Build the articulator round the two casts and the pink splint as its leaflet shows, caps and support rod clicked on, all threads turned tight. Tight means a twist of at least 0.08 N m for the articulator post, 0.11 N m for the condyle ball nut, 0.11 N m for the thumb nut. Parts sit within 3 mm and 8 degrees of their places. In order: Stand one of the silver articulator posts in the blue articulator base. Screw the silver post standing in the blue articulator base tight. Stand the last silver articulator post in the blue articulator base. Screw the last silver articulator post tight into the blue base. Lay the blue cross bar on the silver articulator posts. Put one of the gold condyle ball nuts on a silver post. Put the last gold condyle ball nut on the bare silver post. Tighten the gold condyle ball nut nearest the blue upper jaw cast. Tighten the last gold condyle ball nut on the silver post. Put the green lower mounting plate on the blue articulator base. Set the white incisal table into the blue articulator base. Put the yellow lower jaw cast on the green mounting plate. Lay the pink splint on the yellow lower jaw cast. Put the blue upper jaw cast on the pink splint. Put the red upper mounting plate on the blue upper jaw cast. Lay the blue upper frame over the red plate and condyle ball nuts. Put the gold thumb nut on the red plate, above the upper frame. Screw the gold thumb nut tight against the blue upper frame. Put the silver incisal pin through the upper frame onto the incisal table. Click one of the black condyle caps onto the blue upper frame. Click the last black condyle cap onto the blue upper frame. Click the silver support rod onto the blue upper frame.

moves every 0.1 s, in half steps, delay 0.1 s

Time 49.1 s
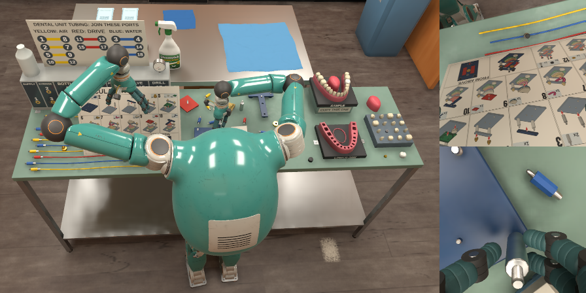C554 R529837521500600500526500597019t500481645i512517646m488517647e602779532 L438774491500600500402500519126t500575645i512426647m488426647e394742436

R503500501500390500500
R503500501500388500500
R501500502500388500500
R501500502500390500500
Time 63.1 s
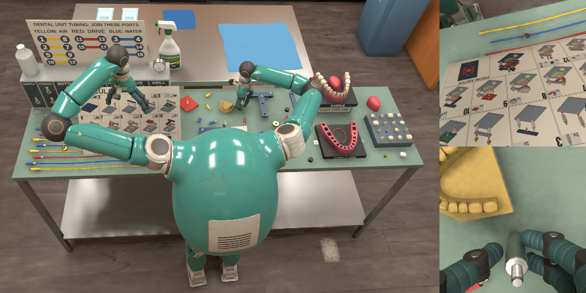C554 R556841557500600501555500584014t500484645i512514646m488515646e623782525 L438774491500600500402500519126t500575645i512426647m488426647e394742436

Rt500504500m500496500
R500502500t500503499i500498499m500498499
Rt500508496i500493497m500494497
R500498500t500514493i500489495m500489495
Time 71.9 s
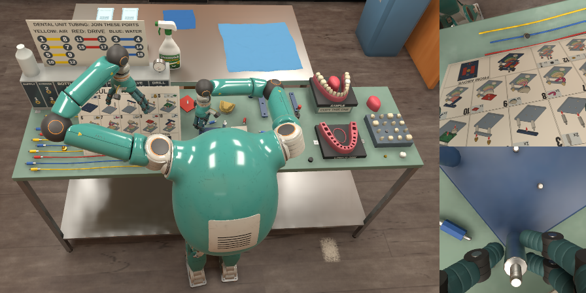C554 R509837522500600500476500403015t500483645i512514646m488516646e582788532 L438774491500600500402500519126t500575645i512426647m488426647e394742436

R498500501500390500500
R497500499500390500500i500501500
R497500499500390500500t500499500i500502500m500501500
R497500499500392500500
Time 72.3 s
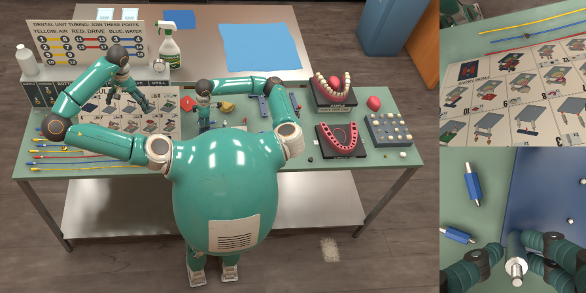C554 R509837522500600500545500411015t500483645i512515646m488516646e582785533 L438774491500600500402500519126t500575645i512426647m488426647e394742436

R499500498501390502500
R499500498501390502500t500499500
R499500498500390500500
R499500498500390500500
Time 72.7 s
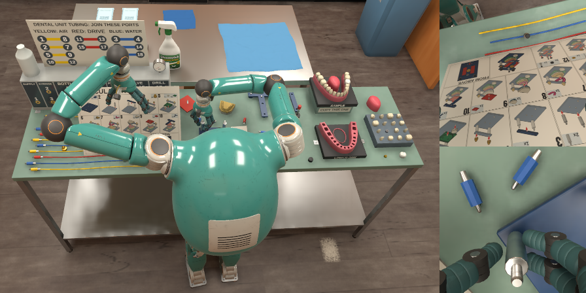C554 R509837522499600500596501471018t500482645i512517646m488517646e582783533 L438774491500600500402500519126t500575645i512426647m488426647e394742436

R501500497500390500500
R501500497502390499500
R501500497502390499500m500501500
R502500499500390500500
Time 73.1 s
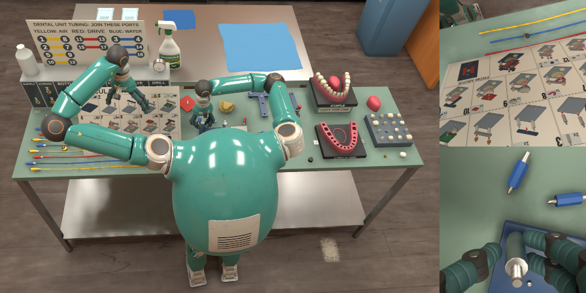C554 R509837521500600501586500551018t500482645i512517646m488517646e582780533 L438774491500600500402500519126t500575645i512426647m488426647e394742436

R502500499500390500500
R503500498500390500500
R503500498500390500500
R503500501500390500500
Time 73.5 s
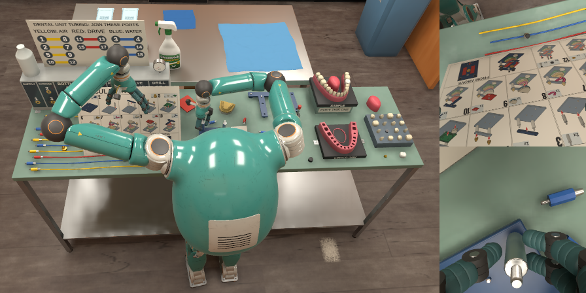C554 R509837521500600501522499597018t500482645i512517646m488517646e583779534 L438774491500600500402500519126t500575645i512426647m488426647e394742436

R501500502500392500500
R501500502500390500500
R503500501502390499500
R503500501502390499500
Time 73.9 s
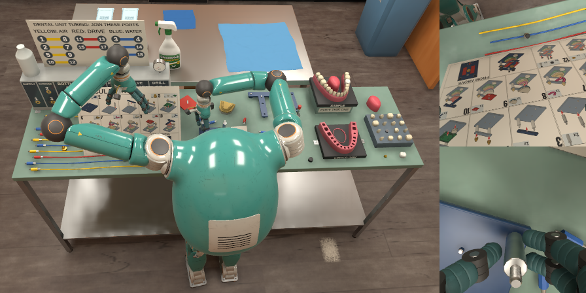C554 R510837521499600501437499577018t500482645i512517646m488518646e583777534 L438774491500600500402500519126t500575645i512426647m488426647e394742436

R501500502499390498500
R501500502499392498500
R499500503500398500500
R501500502500436500500
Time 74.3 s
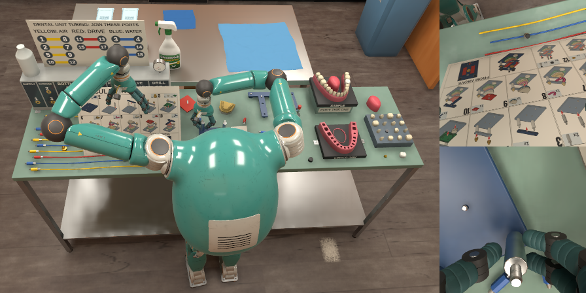C554 R510837521500600500402500518018t500482645i512517646m488518646e583776534 L438774491500600500402500519126t500575645i512426647m488426647e394742436

R501500502500476500500
R500500500
hold
R499500498500500500500t500504500i500497500m500497500
hold
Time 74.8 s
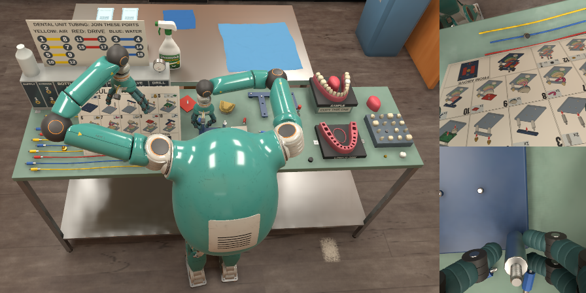C554 R510837522500600500400500499018t500482645i512517646m488517646e583776534 L438774491500600500402500519126t500575645i512426647m488426647e394742436

R502500499t500504500i500496500m500496500
R502500499500502500500t500504500i500496500m500496500
R500500500500504500500t500503500
R500500500500510500500t500505498i500497499m500497499
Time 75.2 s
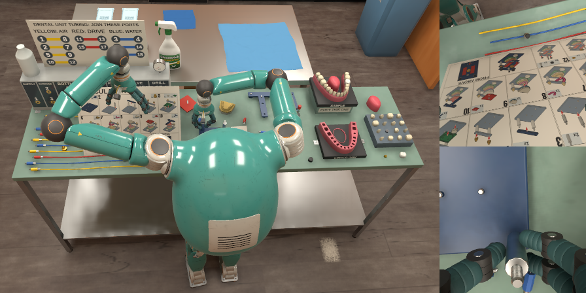C554 R510837521500600500400500500010t500486646i512513646m488514646e583776534 L438774491500600500402500519126t500575645i512426647m488426647e394742436

R500500500500522500500t500510495i500493497m500493497
R499500498500556500500t500515493i500490496m500490496
R499500498500590500500m500490496
R498500497500608500500t500514494i500490496m500489496
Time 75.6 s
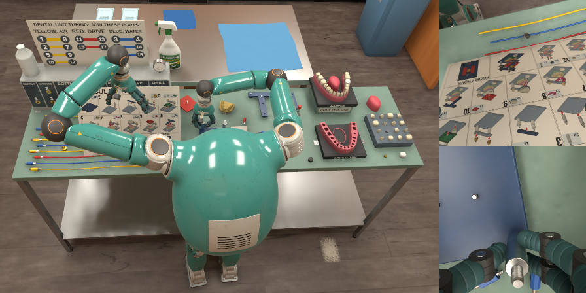C554 R510837521500600500404500529007t500488645i512512646m488513646e583777534 L438774491500600500402500519126t500575645i512426647m488426647e394742436

R498498497500610500500i500490496
R497498499500610500500
R497500499501610502500
R497500499501610502500
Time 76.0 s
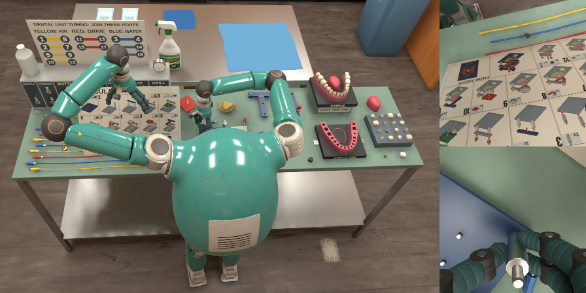C554 R510837521500600500455500589007t500488645i512511646m488512646e583778534 L438774491500600500402500519126t500575645i512426647m488426647e394742436

R497500499500610500500
R498500501498612501500
R498500501498610501500
R498500501500610500500
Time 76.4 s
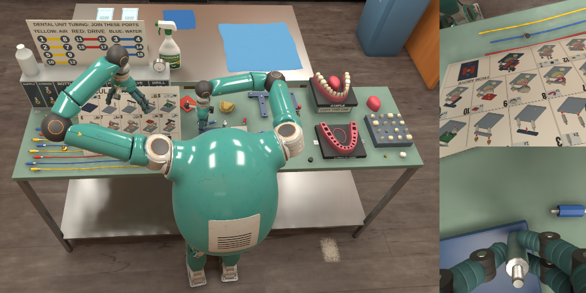C554 R509837521499600500535500594007t500488645i512511646m488512646e583780534 L437774491500600500402500519126t500575645i512426647m488426647e394742436

R498500501500610500500
R498500501500610500500
R501500502500610500500
R501500502500610500500
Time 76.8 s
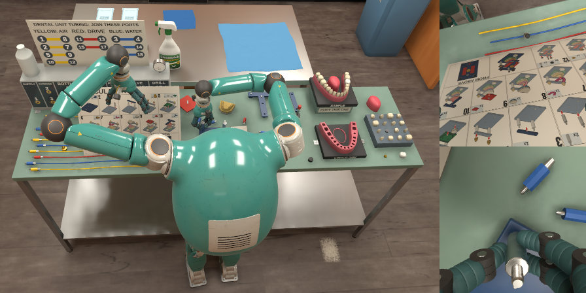C554 R509837521500600500592500539007t500488645i512512646m488512646e582782533 L438774491500600500402500519126t500575645i512426647m488426647e394742436

R501500502500610500500
R501500502500610500500
R503500501500610500500
R503500501500610500500
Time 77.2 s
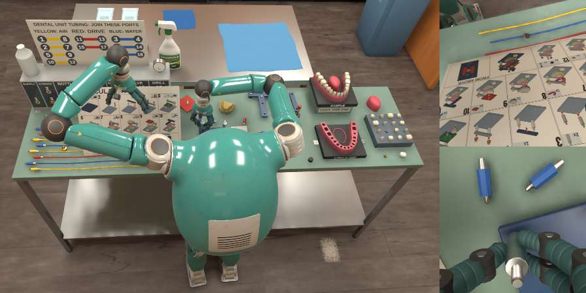C554 R509837522500600501592500460007t500488645i512511646m488512646e582784533 L438774491500600500402500519126t500575645i512426647m488426647e394742436

R503500501500610500500
R502500499500610500500
R502500499500612500500
R502500499498610501500
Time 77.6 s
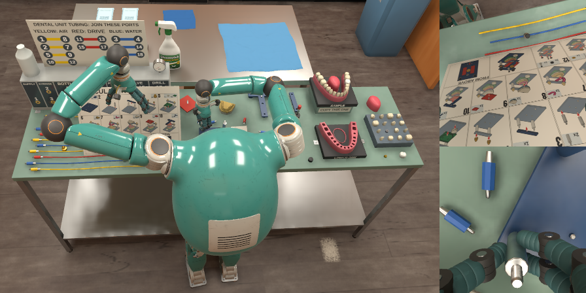C554 R509837522500600501533501406007t500488645i512511646m488512646e582786533 L438774491500600500402500519126t500575645i512426647m488426647e394742436

R503500498500610500500
R502500496500610500500
R501500497500610500500
R501500497500610500500
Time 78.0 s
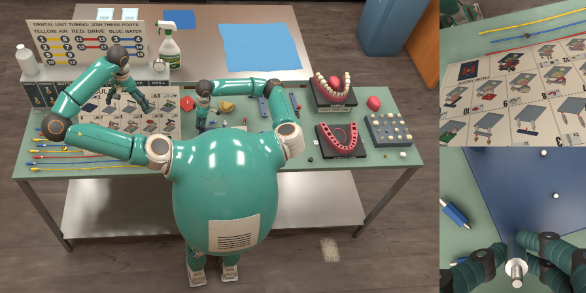C554 R510837522500600500445500416007t500488645i512511646m488512646e583790532 L438774491500600500402500519126t500575645i512426647m488426647e394742436

R500500496500602500500
R501500497501564502500
R499498498501524502500
R499498498500504500500
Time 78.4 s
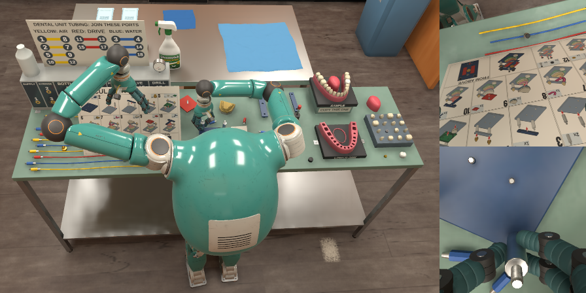C554 R510837522500600501412500452007t500488645i512511646m488512646e583792532 L438774491500600500402500519126t500575645i512426647m488426647e394742436

hold
Rt500511495i500493497m500493497
R499500498t500504498i500498499m500497499
R497500499500496500500t500499500i500501500m500501500
R498500501500490500500t500498500i500502500m500502500
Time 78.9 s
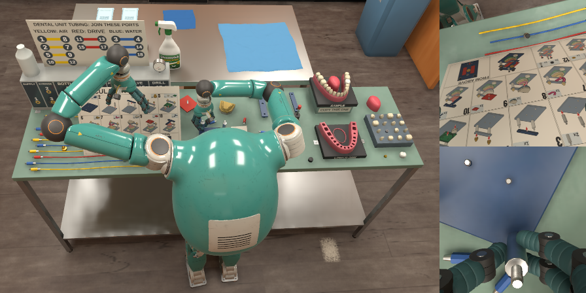C554 R510837522500600501412500452008t500487645i512512646m488512646e582792532 L438774491500600500402500519126t500575645i512426647m488426647e394742436

R498500501500480500500t500497500i500504500m500504500
R498500501500446500500
R499500503500410500500m500502500
R499500503500392500500i500501500
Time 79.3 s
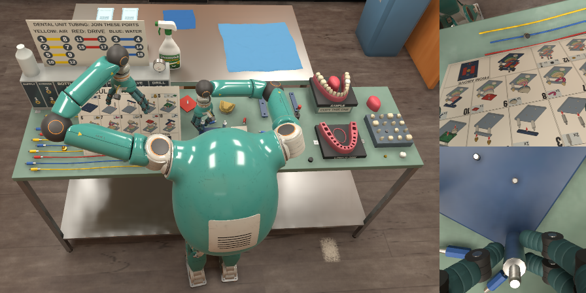C554 R510837522500600501430500429015t500484645i512515646m488516646e582790532 L438774491500600500402500519126t500575645i512426647m488426647e394742436

R498500501500390500500t500499500
R498500501500388500500t500498500i500501500m500501500
R498500501500390500500i500502501m500501501
R497500499500390500500
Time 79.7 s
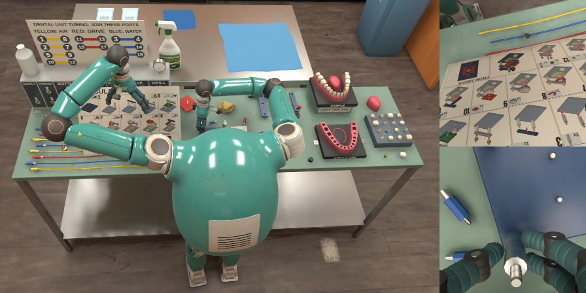C554 R509837522500600500504500400017t500482645i512516646m488516646e583787533 L438774491500600500402500519126t500575645i512426647m488426647e394742436

R497500499500390500500
R497500499500390500500
R499500498502390499500
R499500498502390499500
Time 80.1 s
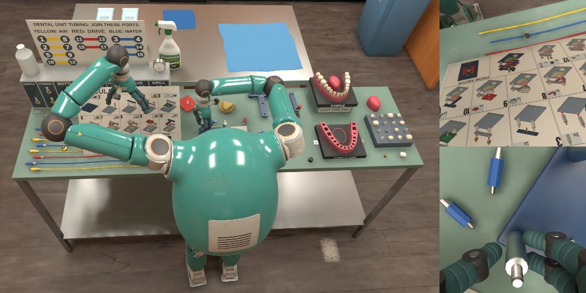C554 R509837522500600500575500434018t500482645i512517647m488517647e582784533 L438774491500600500402500519126t500575645i512426647m488426647e394742436

R499500498500390500500
R499500498500390500500
R501500497500388500500
R501500497500390500500
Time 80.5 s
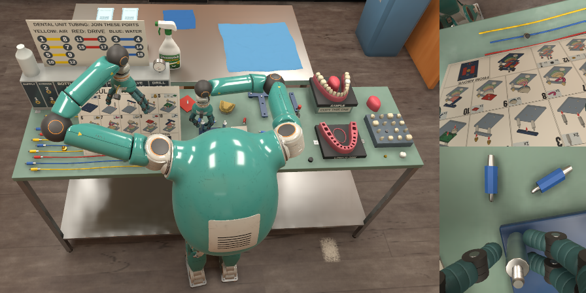C554 R509837521500600501598500520018t500482645i512517647m488517647e582781533 L438774491500600500402500519126t500575645i512426647m488426647e394742436

R502500499500390500500
R502498499500388500500
R502498499500388500500
R502500499500390500500
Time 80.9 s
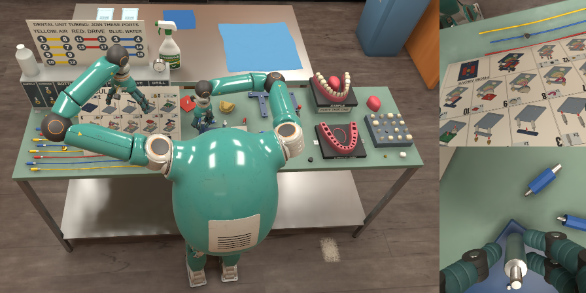C554 R509837521500600501551500586018t500482645i512517647m488517647e582779534 L438774491500600500402500519126t500575645i512426647m488426647e394742436

R503502498500390500500
R503500498500388500500
R503500501502390499500
R501500502502390499500
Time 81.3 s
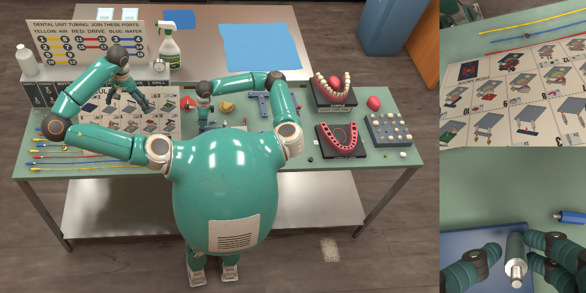C554 R510837521500600501473499596018t500482645i512517647m488517647e583778534 L438774491500600500402500519126t500575645i512426647m488426647e394742436

R501500502499390498500
R501500502499390498500
R502500503500390500500
R501500502500388500500
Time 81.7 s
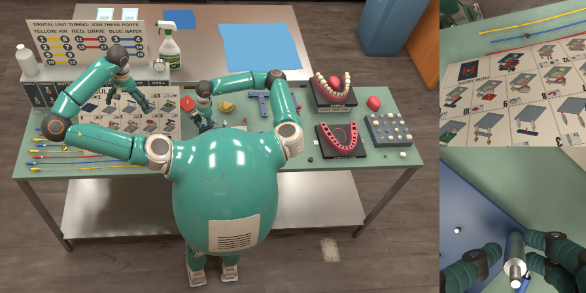C554 R510837521500600500417500555018t500482645i512517647m488517647e583776534 L438774491500600500402500519126t500575645i512426647m488426647e394742436

R501500502500396500500
R500500500500436500500
R500500500500476500500
hold
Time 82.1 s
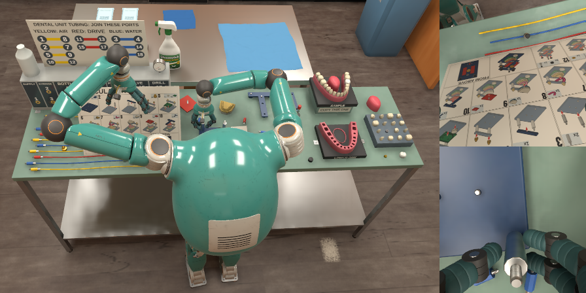C554 R510837521500600500400500498018t500482645i512517647m488517647e583776534 L438774491500600500402500519126t500575645i512426647m488426647e394742436

hold
R500498500t500503500i500496500m500495500
R502498499500502500500t500504500i500495500
R502498499500504500500t500504500i500495500m500495500
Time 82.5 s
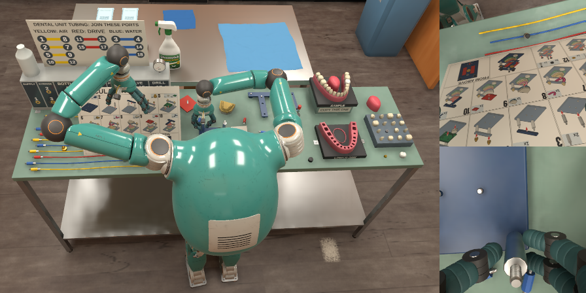C554 R510837521500600501400500499013t500484645i512514647m488514647e583776534 L438774491500600500402500519126t500575645i512426647m488426647e394742436

R500500500500504500500t500502500i500499500m500499500
R500500500500510500500t500503499i500497499m500496499
R502500499500522500500t500508496i500493497m500492496
R502500499500556500500t500514493i500489495m500488494
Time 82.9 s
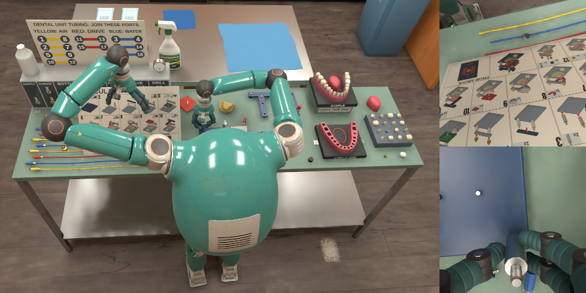C554 R510837521500600501400500507009t500486645i512513646m488513647e583776534 L438774491500600500402500519126t500575645i512426647m488426647e394742436

R499500498500590500500t500513494m500488494
R499500498500606500500t500513495i500489496m500488496
R499498498500610500500
R499498498500610500500
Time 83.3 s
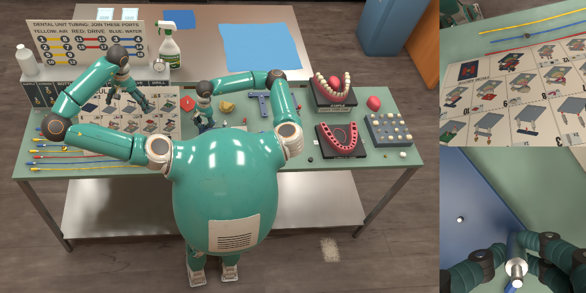C554 R510837521500600501430500571007t500488644i512512646m488511646e583777534 L438774491500600500402500519126t500575645i512426647m488426647e394742436

R497500499500612500500
R497500499500612500500
R497500499501610502500
R498500501501610502500
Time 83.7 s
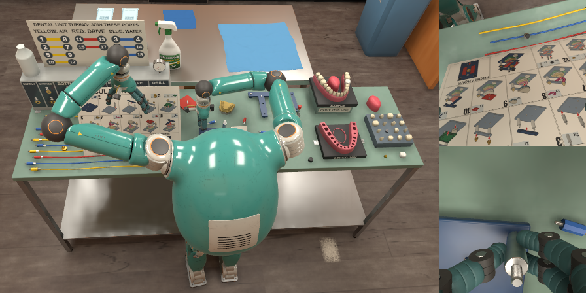C554 R509837521500600501515499599006t500488644i512511646m488511646e582779534 L438774491500600500402500519126t500575645i512426647m488426647e394742436

R498500501500610500500t500511495i500491496m500490496
R498500501498610501500m500491496
R498500501500610500500
R498500501500610500500
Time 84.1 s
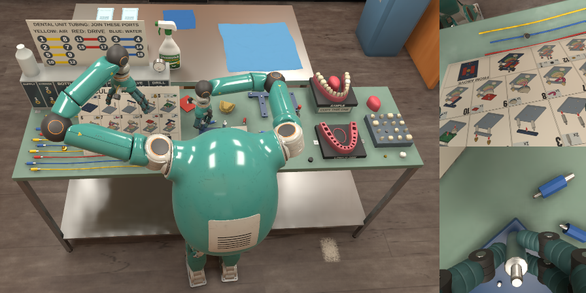C554 R509837521500600500582500557007t500487645i512511646m488511646e582780534 L438774491500600500402500519126t500575645i512426647m488426647e394742436

R499500503500610500500
R499500503501610502500
R501500502501610502500
R501500502500610500500
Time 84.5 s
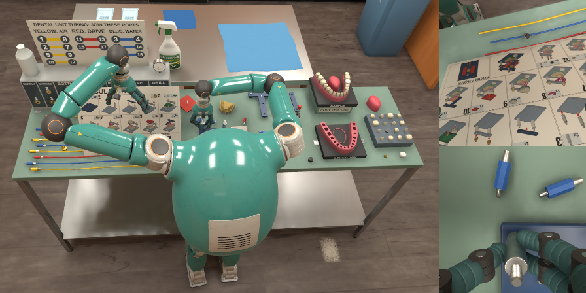C554 R509837521499600501599501489007t500487645i512511646m488511646e582783533 L438774491500600500402500519126t500575645i512426647m488426647e394742436

R501500502500610500500
R501500502500610500500
R501500502498610501500
R503500501500612500500
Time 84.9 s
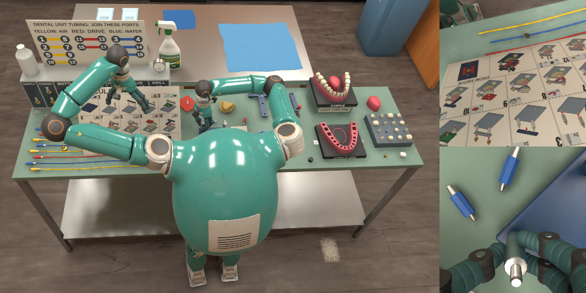C554 R509837522500600500552500414007t500487645i512511646m488511646e582785533 L438774491500600500402500519126t500575645i512426647m488426647e394742436

R503500501500612500500
R503500501500610500500
R502500499500608500500
R502500499500610500500t500512494m500490496
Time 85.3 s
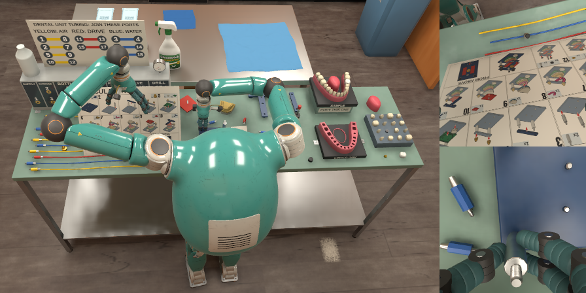C554 R510837522500600501483501401007t500487645i512511646m488511646e583788532 L438774491500600500402500519126t500575645i512426647m488426647e394742436

R502500499500612500500
R503500498500610500500
R501500497500604500500t500513494i500490496
R501500497500566500500
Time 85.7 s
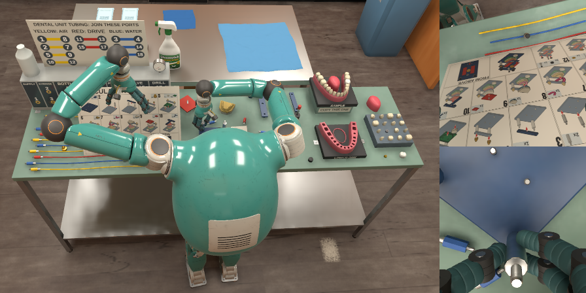C554 R510837522500600501418501443007t500487644i512511646m488511646e582791532 L438774491500600500402500519126t500575645i512426647m488426647e394742436

hold
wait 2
R500500500t500507497i500495498m500495498
R498500501500498500500t500501500i500499500m500499500
R498500501500492500500t500498500i500502500m500502500
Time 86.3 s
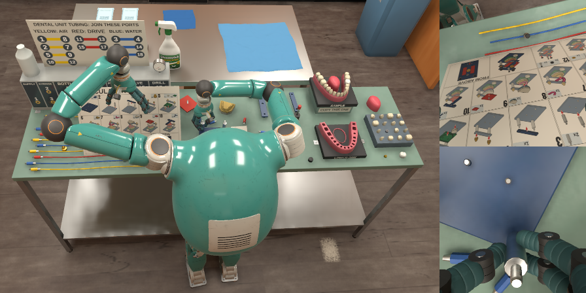C554 R510837522500600501412500452008t500487645i512512646m488511646e582791532 L438774491500600500402500519126t500575645i512426647m488426647e394742436

R498502501500480500500t500497500i500503500m500503500
R498502501500446500500i500503500m500504500
R498500501500410500500
R498500501500394500500t500499500
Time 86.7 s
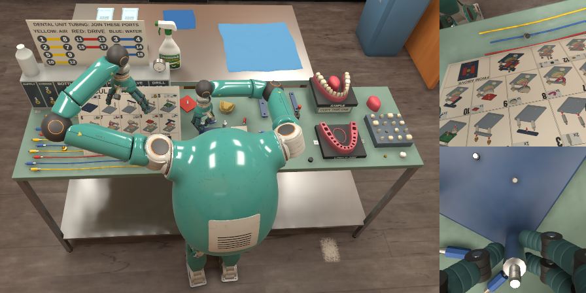C554 R510837522500600501429501429013t500484645i512514646m488514646e582790532 L438774491500600500402500519126t500575645i512426647m488426647e394742436

R498500501500392500500i500502500
R498500501500390500500m500502500
R498500501500390500500t500499500i500502500
R498500501500390500500t500499501
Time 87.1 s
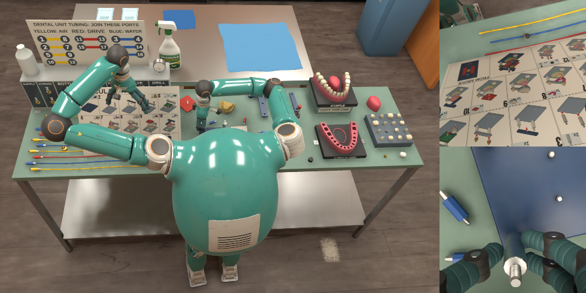C554 R509837522500600501513501401016t500483645i512516646m488516647e582787533 L438774491500600500402500519126t500575645i512426647m488426647e394742436

R497500499500392500500t500499501
R499500498500390500500
R499500498500392500500t500499500
R499500498500392500500
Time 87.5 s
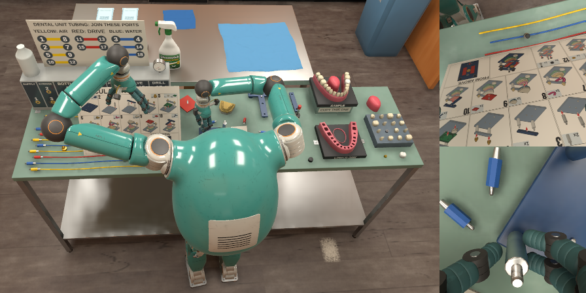C554 R509837522500600500580500440018t500482646i512517646m488517647e582784533 L438774491500600500402500519126t500575645i512426647m488426647e394742436

R499500498500390500500
R499498498500390500500
R501500497500390500500
R501500497500390500500
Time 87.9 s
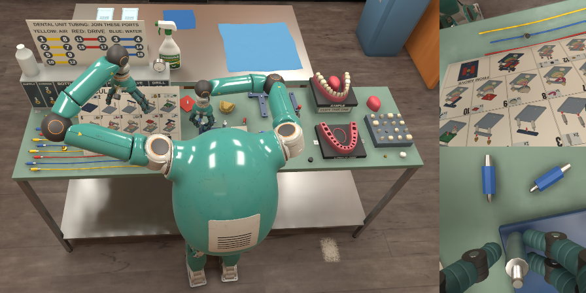C554 R509837521500600500600500507019t500481645i512517646m488517647e582782533 L438774491500600500402500519126t500575645i512426647m488426647e394742436

R501500497500390500500
R502500499500390500500
R502500499500400500500
R502500499500436500500
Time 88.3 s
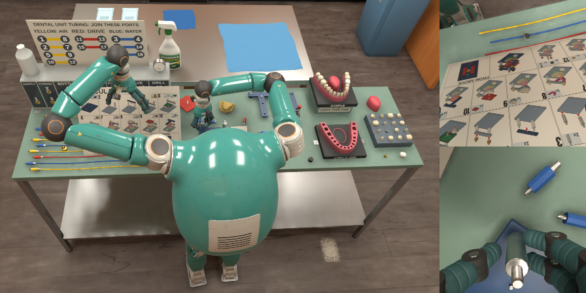C554 R509837521500600500557500582019t500481645i512517646m488517647e582780534 L438774491500600500402500519126t500575645i512426647m488426647e394742436

hold
hold
hold
Rt500505500i500496500m500495500
R500498500
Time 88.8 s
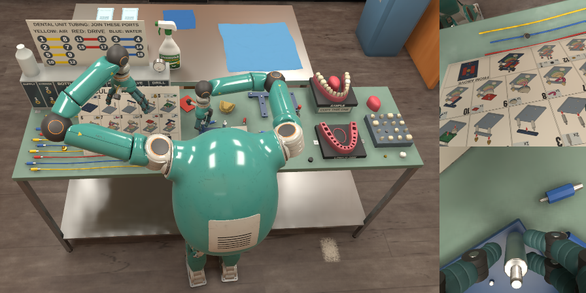C554 R509837521500600500548500588019t500481645i512517646m488517647e582779534 L438774491500600500402500519126t500575645i512426647m488426647e394742436

R500498500500502500500t500505500i500496500m500495500
R500498500500504500500t500505500i500495500m500496500
R499500498500510500500t500506497i500496498m500495498
R499500498500518500500t500517492i500488495m500487494
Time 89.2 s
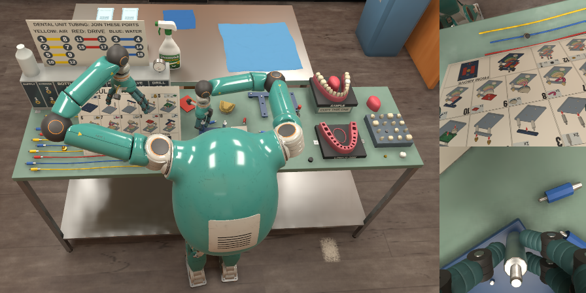C554 R509837521500600500550500586010t500486646i512513647m488513647e582779534 L438774491500600500402500519126t500575645i512426647m488426647e394742436

R498500501500534500500t500525485i500481490m500479489
R498500501500552500500t500522488i500482492m500482492
R499498503501578502500t500522488i500482492m500482492
R499498503501600502500t500523487i500481491m500481491
